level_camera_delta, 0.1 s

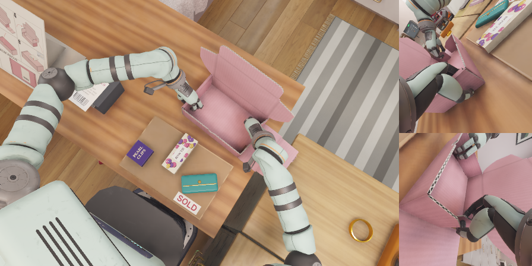R 200 939 259, 30 93 21, -45 -6 89, 1, tips 15 27 91, 16 44 92, 5 38 52. L -11 952 342, 2 100 -1, -85 2 53, 12, tips 13 -29 103, 18 -52 105, 3 -55 104. Base. Camera 976, 2 97 25, 100 -2 0

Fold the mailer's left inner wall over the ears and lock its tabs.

R503497494498496502512t499491500i498513499m500499505 L500498500501500502521t500514501i500486500m500488501 B500500500
